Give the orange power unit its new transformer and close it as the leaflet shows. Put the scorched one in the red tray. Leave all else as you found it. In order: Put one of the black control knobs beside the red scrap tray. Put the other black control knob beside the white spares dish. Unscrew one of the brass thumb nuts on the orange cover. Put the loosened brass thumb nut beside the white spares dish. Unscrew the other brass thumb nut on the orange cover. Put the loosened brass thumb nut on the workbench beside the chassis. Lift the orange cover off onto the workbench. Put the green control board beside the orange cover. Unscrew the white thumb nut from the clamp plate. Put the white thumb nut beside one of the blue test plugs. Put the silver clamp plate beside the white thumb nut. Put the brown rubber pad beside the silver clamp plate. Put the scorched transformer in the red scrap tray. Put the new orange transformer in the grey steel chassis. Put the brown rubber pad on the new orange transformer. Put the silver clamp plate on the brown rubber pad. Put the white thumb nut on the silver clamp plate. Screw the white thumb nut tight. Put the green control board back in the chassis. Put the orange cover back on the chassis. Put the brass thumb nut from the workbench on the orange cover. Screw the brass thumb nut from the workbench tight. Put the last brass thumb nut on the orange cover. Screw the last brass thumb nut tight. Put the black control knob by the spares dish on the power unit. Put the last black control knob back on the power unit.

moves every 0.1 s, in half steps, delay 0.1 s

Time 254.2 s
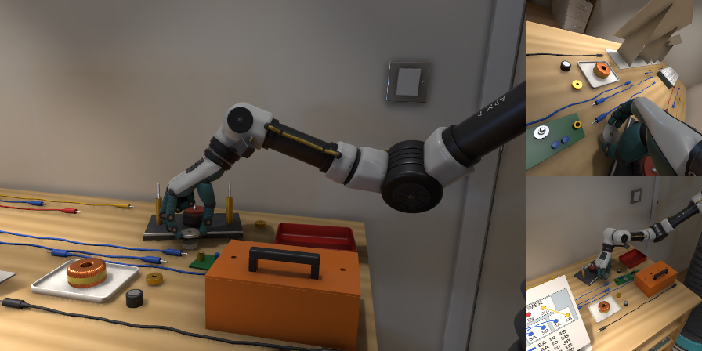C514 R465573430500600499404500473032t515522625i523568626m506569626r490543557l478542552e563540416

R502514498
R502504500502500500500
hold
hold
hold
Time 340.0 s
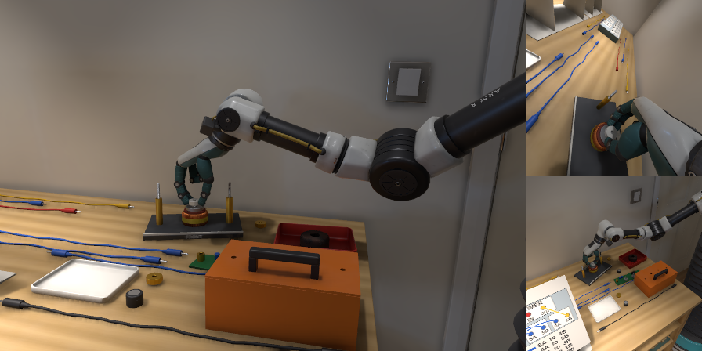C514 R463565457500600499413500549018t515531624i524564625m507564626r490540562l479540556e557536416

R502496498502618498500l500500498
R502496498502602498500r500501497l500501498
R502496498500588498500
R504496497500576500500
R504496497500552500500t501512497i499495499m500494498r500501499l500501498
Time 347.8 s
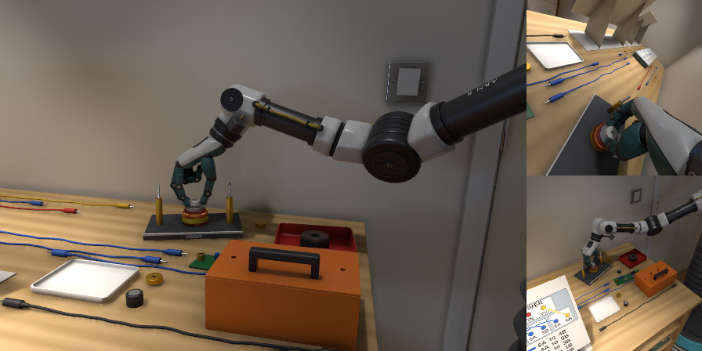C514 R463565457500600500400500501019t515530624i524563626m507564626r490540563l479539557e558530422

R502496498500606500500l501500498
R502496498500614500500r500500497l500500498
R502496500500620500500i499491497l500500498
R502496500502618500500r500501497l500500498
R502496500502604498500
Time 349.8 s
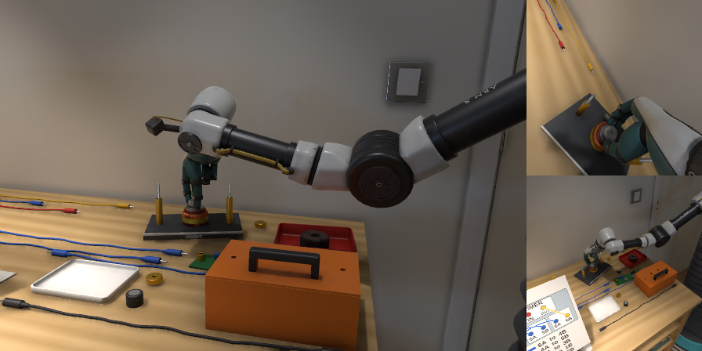C514 R463566457501600500455501589027t515525625i524567626m506568626r490542556l478541551e545534403

R503494495500378502500r500498507l500499504
R501494496500388502500i499500500l500499503
R500494498498396502500r500500504l500499504
R500492498498406502500r500500502l501499504
R502492500498412502500r500500502
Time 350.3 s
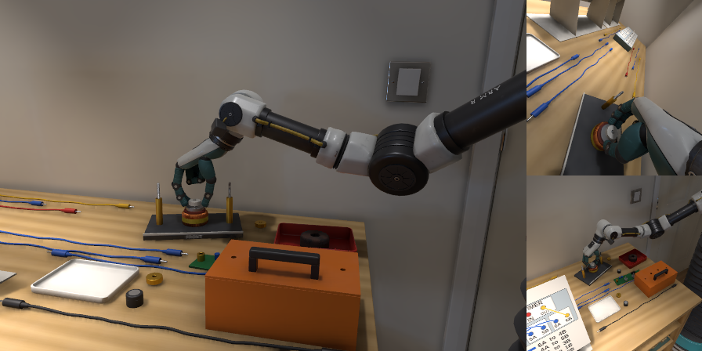C514 R463566457501600501401501515028t515525625i523568626m506568626r490540564l478539557e558533419

R502494500498418500500
R504494499498434500500
R501494496498464502500
R503494495500488502500
hold
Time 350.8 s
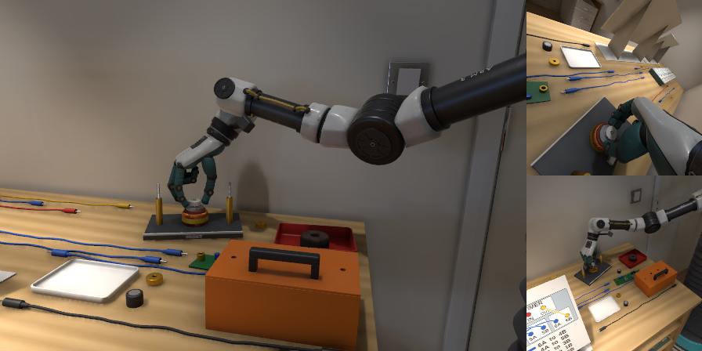C514 R463565457500600500406500465028t515525625i523568626m506568626r490540566l479539559e550521422

hold
R504496497500502500500t500506500i500495500m500495500
R503498495500504500500
R503496495500506500500t500505500i500494500m500494500
R504496497500512500500t500500499i500499500
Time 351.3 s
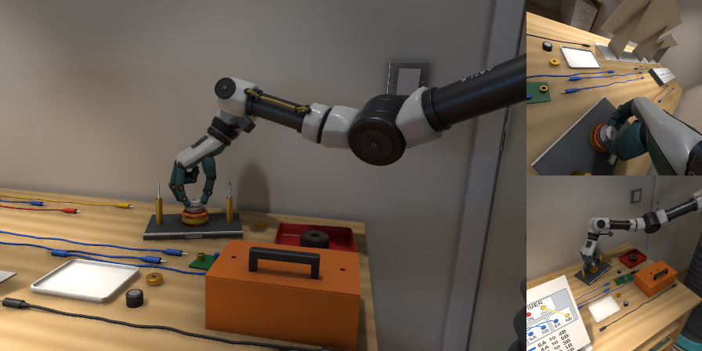C514 R463565457500600500406500466021t515529625i523565626m506565626r490540566l479539559e550521422

R504496497500536500500t501506498i500497499m500497498
R504496497500564500500t502513496i499494498m500495497r500500497l500501498
R504496497500582500500t502518495i499492497m500493496l501500497
R503496495500590500500t502516496m500492497r500500497l501500497
R501496496500596500500t502515496r500500497l501500498
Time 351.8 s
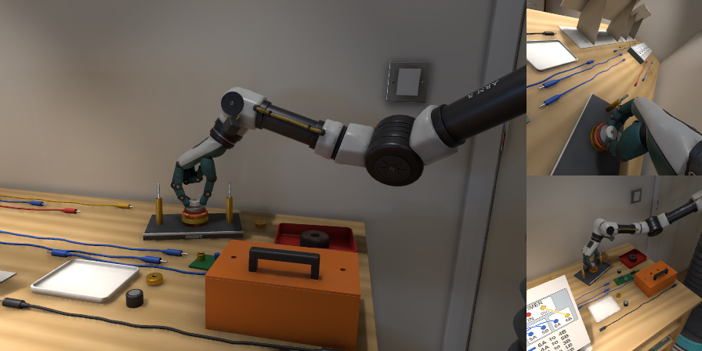C514 R463565457500600500400500509018t514531624i524564625m506564625r491540563l479539557e558530422

R502496498500606500500l500500498
R502496498500616500500r500500497l500500498
R502496498500620500500
R502496498502618498500r499500497l500501498
R502496498502606498500
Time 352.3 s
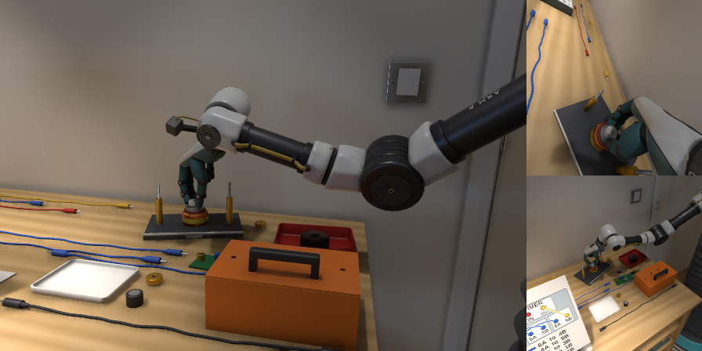C514 R463565457499600499447500585018t515530624i524564625m506564625r491540559l479539554e552537408

R502496498502594498500
R504496497502576500500t503515496r500501499l500501499
R504496497502544500500
R504496497500516500500
Rr500501499l500501499
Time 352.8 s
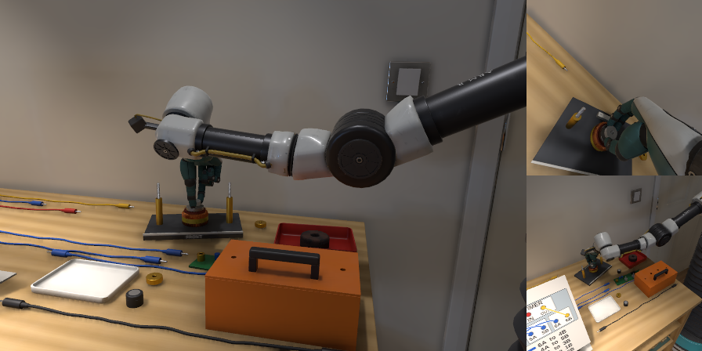C514 R463565457500600500505500600018t515530624i524563625m506564625r490541557l478541552e536525397

hold
Rt502513496i499493498m500494497
Rt501505498i499497499m500497499
R502496500500494500500t500499500i500501500m500501500r500499501l500499501
R502496500500470500500t500497500i500503500m500503500
R504496497500440500500t500497500i500504500m500504500
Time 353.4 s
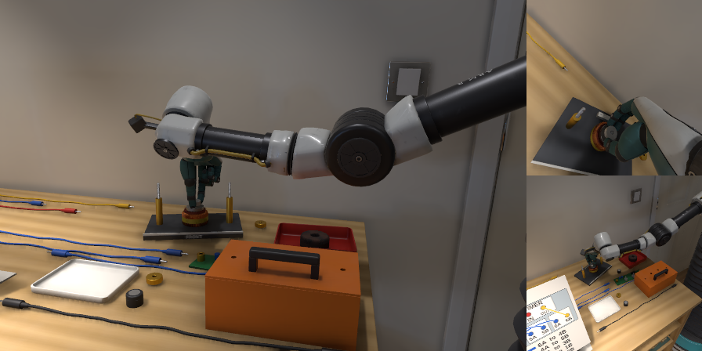C514 R463565457500600500503500600021t515528624i524565625m506565625r490541557l478541552e536524397

R504496497500416500500
R504494499500398500500t500498500i500501500r500500502l501500502
R504494499500386502500r500500504l500500503
R504494497500378502500r500499504l500499503
R501494496500380502500i500501500r500500505
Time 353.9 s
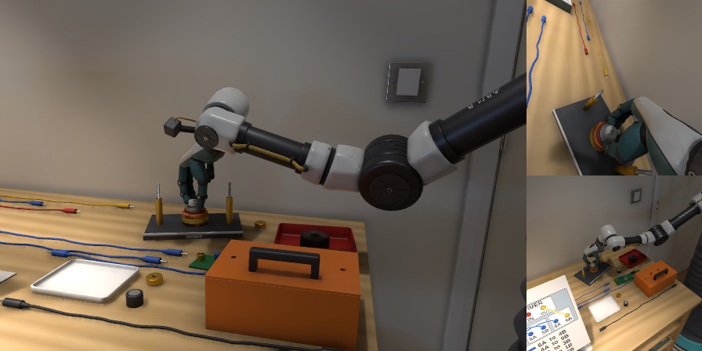C514 R464566457501600500431500573027t515525624i524568625m506568625r490540560l478541554e551536408

R501494496498392502500r500500504l501498503
R502494498498400502500r500501503l501499503
R502492500498408502500r500500502
R502492500498414502500l500500502
R502494500498420500500
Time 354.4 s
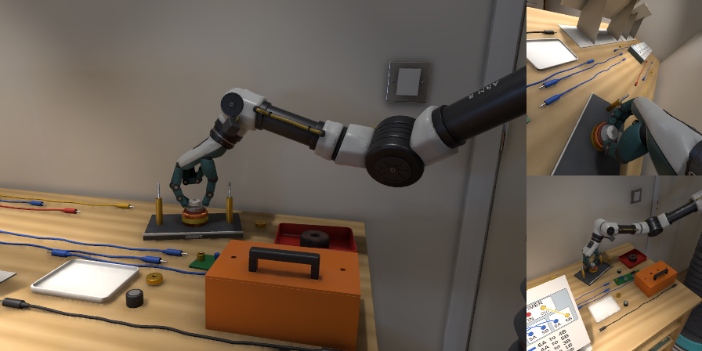C514 R464565457500600501400500495028t515525624i524569625m506568625r490540566l479539558e558530421

R502494498498446502500
R501494494500474502500
hold
hold
hold
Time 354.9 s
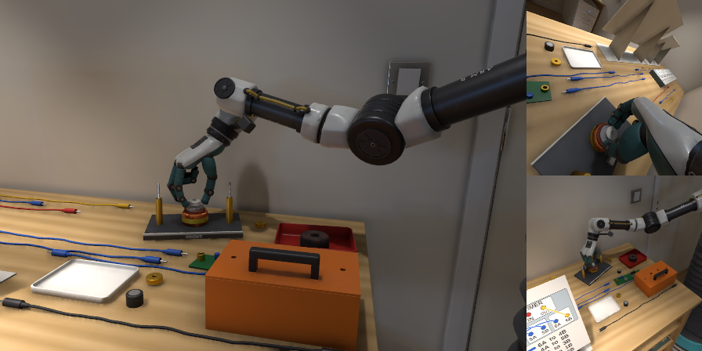C514 R463565457500600500407500464028t515525624i524569625m506568625r490540566l478539559e550521422

R504496497500504500500t500510500i500490500m500495500
R504496497500506500500
R504496497500506500500t500504500i499495500m500495500
R504496497500510500500t500503499m500499499
R504498499500536500500t501509497i498495498m500496498r500500498l501501499
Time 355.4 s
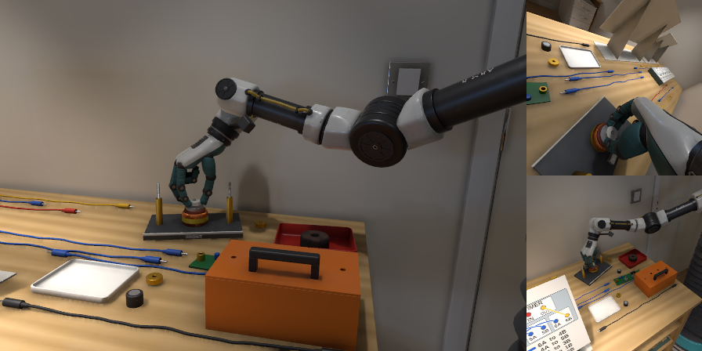C514 R463565457500600500406500467020t515529625i524563626m506565626r490540566l478539559e551522422

R504496499500564500500t502515495i499493497m500494497r500500497l501501497
R504496497500584500500t502517495i499492497m499493497
R502496498500592500500t502515495i499491497r500500497l500500498
R502496498500596500500r500500497l500500498
R502496498500606500500r500500497l500500498
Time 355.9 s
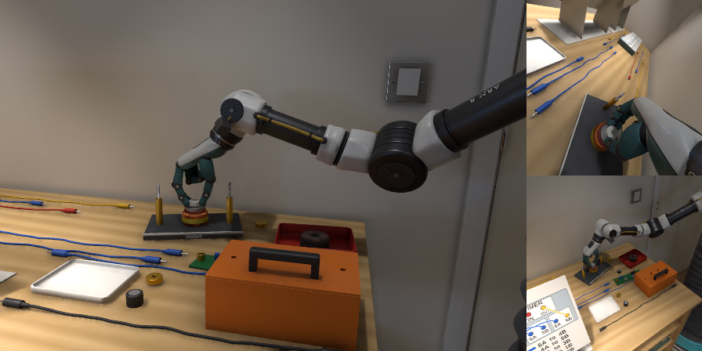C514 R463565457500600500403500525018t515531624i525563625m506565625r490540562l479540556e558532420

R502496500500614500500t501514496m500493498r500500497l501501498
R502496500502620500500
R502496500502618500500r500501497l500501498
R502494500502604498500
R504494499502588498500
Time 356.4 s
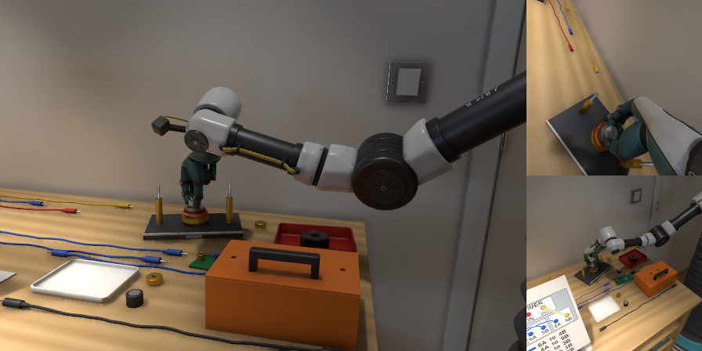C514 R463566457499600499463501593018t515530624i525563625m506564625r491540558l479541553e548535405

R504494499502576500500i498492498r499501499l500501498
R504494499502548500500
hold
R506496499500504500500r500502499
hold
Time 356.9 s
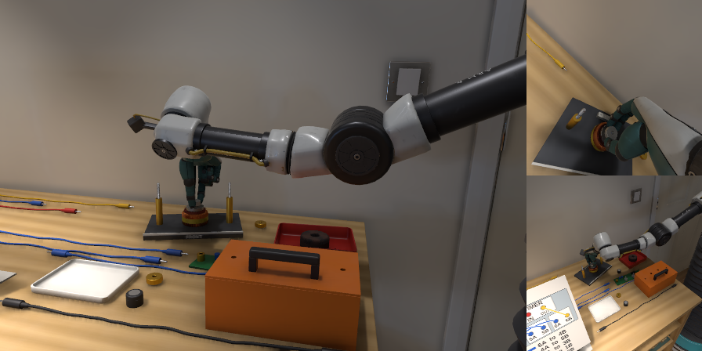C514 R463565457500600500506500600018t515530624i524563625m506564625r490542556l478542551e535524397

hold
R504496499500496500500t500508498i499496499m500497499
R504496499500490500500t499500500i500499500m500500501r500499500
R504496499500464500500t500498500i500502500m500502500
R504496497500436500500t500496500i500504500m500504500
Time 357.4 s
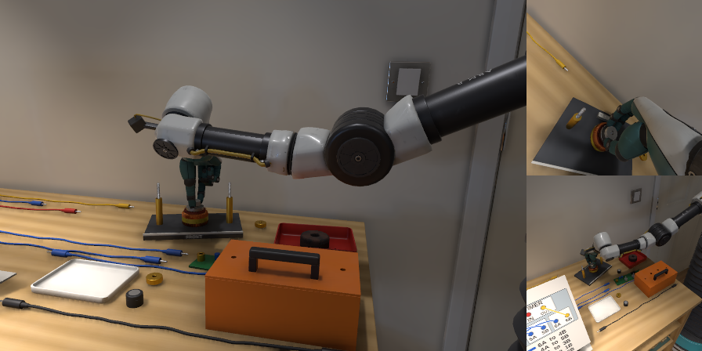C514 R463565457500600500502500600021t516528625i525563626m506564626r490542556l478542551e536524397

R504496497500410500500
R504494497500392502500m500502500
R504494497500382502500i500502500r500499502l501498502
R501494496500378502500r500499506l501498505
R501494494500382502500i499501500r500499505l500499504
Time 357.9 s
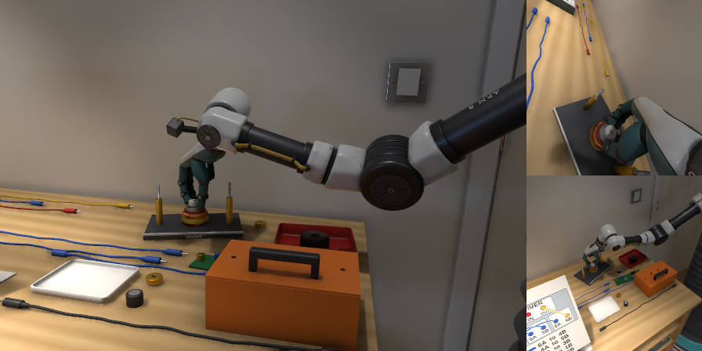C514 R464566457501600500430501571028t515525624i524568626m506568625r490541557l479541552e552537408

R501492494500388502500l500499502
R501492496498396502500r500500502l500500502
R501492496498404502500r500500502
R501494496498412502500r500500502l500500502
R501494496498426502500r500500502l500500502
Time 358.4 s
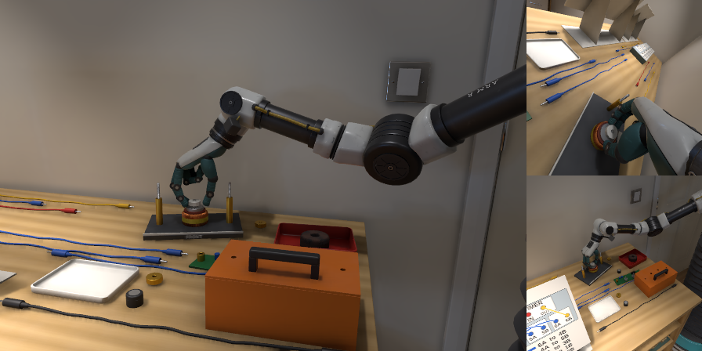C514 R464566457501600500400501492028t515525624i523568626m506568625r490541563l478540556e557529421

R501492496498456502500r500500502
Rr500500502l500500502
hold
R504494497
Rt500504500i500496500m500497500
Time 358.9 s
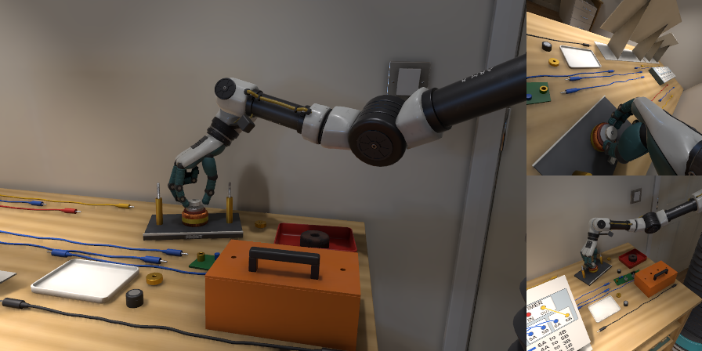C514 R464565457500600500406500466028t515525624i523568626m506568625r490541565l478540559e551521422

Rt500505500i500494500m500495500
R501496496500504502500t500505500i500494500m500495500
R504496497500506502500t500505500m500499500
R504496497500508500500t500505499i500498499m500498499
R504496497500530500500t501511497i499495498m500496498r500500498l501500498
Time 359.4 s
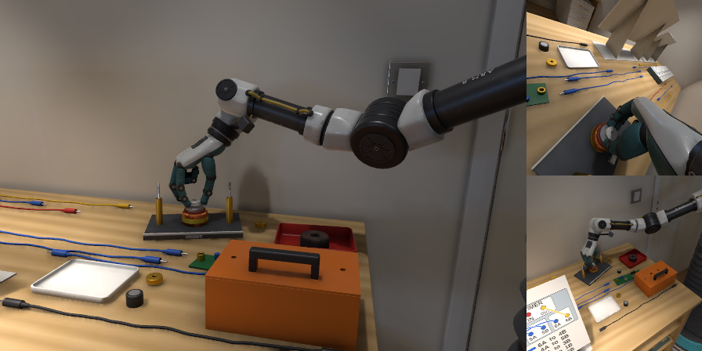C514 R463565457500600500405499469021t515529625i524564626m506565626r490541566l478540559e551522422

R502496498500560500500t502515495i499492497m500492497r500500497
R504496497500582500500t502515495l501500497
R502496498500592500500t502515495i499491497m500491497r500500497
R502496498500598500500r500500497l500500498
R502496498500606500500l500500498
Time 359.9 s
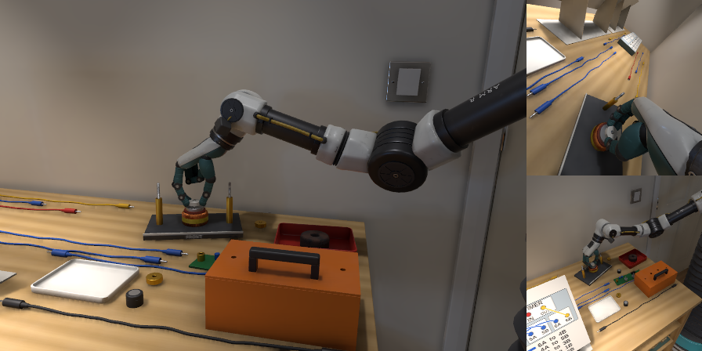C514 R463565457500600500403500524018t515530624i524563625m507564625r490541562l479540556e558532420

R502496498500614500500r500500497l500501498
R502496498502618500500
R502496498502618498500r500501497l500501498
R502496498502606498500
R502496498500594498500
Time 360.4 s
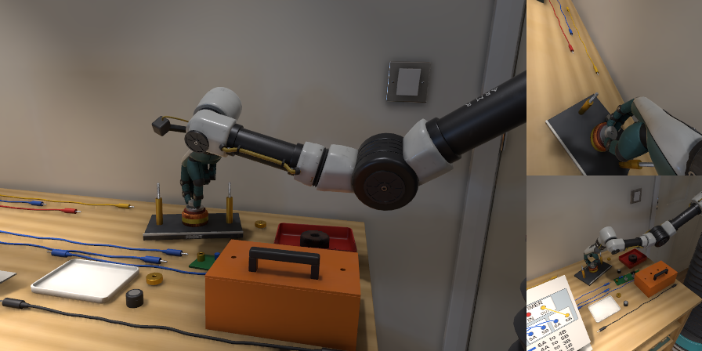C514 R463565457499600499463500593018t515530624i524563625m507564625r490541558l479541553e548535405

R504494497500574500500t502516495i498492498r499501499l500501498
R504494497502542500500
hold
hold
hold
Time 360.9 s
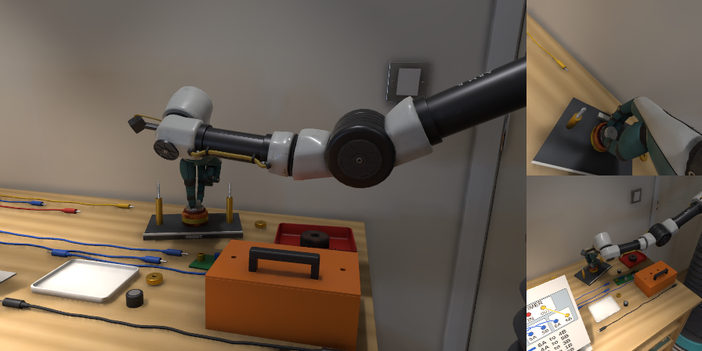C514 R463565457500600501504499600018t515529624i524562625m507563625r490542556l478542551e536525397

R504496497498498500500t501509498i499496499m499496499
R504496497498492500500t500501500i500499500m500499500
R504496497500466500500t500498500i500502500m500502500
R504496497500440500500t500496500i500504500m501504500
R504496497500416500500
R504494499500398500500t500498500m500502500
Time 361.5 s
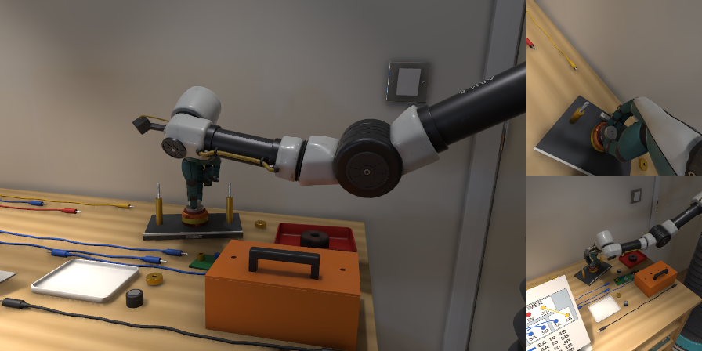C514 R463566457500600500484500599024t516527624i524565626m507566625r490542556l478542551e541530400

R504496497500388500500i500502500r500499504l500499501
R504494497500384502500l501498505
R502494498500386502500m500501500r500497504l500498504
R502494498498392502500r500499505l501498504
R502494498498400500500l501498503
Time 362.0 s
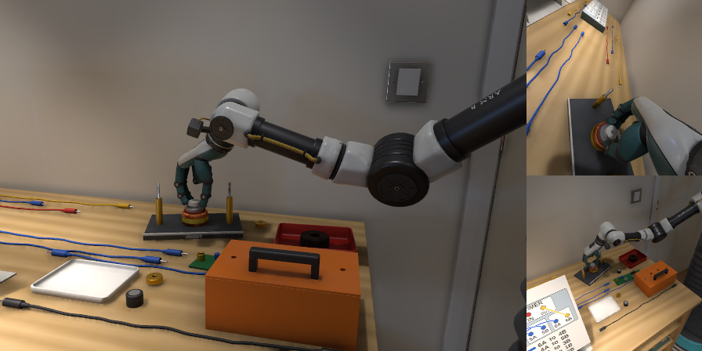C514 R464566457501600501412500548028t515525624i524568626m507568625r490540561l478540555e557536415

R502492498498408502500r500501503
R502494500498414502500r500500502l500500502
R502494500498434502500
R502494498498464502500r500500501
R503494495l500501501
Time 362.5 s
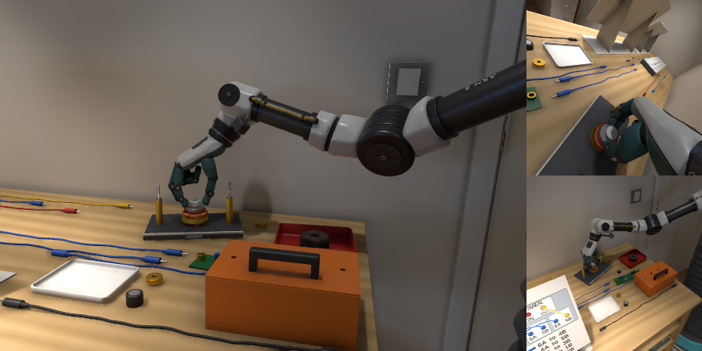C514 R463565457500600500403500476028t515525624i524568626m507569625r490540565l479538558e553524422

hold
hold
R504496497500504500500t500507500i500494500m500494500
R504496497500506500500t500510500
R504496497500506500500t500504500i500494500m500494500
